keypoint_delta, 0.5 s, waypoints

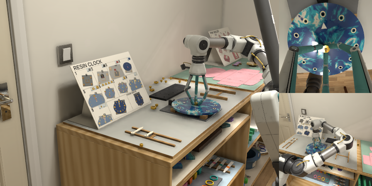R 278 531 1520, 0 100 0, 93 0 36, 17, tips 0 -15 198, 14 8 199, -13 8 198. Base. Camera 1418, 0 30 95, 100 0 0

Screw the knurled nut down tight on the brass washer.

R500499501506500544493500455t500523491i468483484m529483487
